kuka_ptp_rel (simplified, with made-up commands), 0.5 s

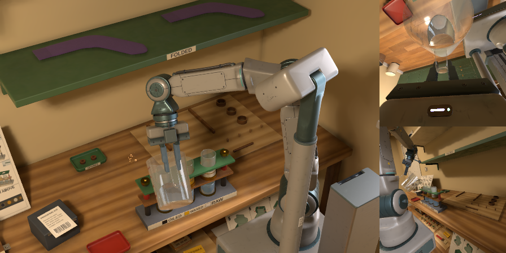R joints -46 3 0 103 23 87 59, 244 320 327, -43 13 -89, -28 -96 0, 22. Torso joints 518. Base. Camera -764 872 1328, 68 -41 -60, -53 -85 -1

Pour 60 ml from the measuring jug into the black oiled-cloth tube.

PTP_REL {A1 2.28, A2 2.89, A3 -1.46, A4 -0.69, A5 3.58, A6 3.02, A7 -4.01}
GRIP(0.4)
